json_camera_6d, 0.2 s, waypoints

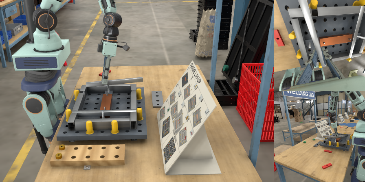R -154 -55 1467, -16 95 25, 18 28 -94, 19. Base. Camera 1523, -2 -91 -42
{"arm": {"position": [-0.154, -0.055, 1.467], "rotation": [0.971, 0.101, 0.219, 0.183, 0.280, -0.942], "gripper": 0.019}, "base": [0.000, 0.000, 0.000]}

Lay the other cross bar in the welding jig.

{"arm": {"position": [-0.184, -0.043, 1.469], "rotation": [0.982, 0.169, 0.081, 0.034, 0.263, -0.964], "gripper": 0.009}, "base": [0.000, 0.000, 0.000]}
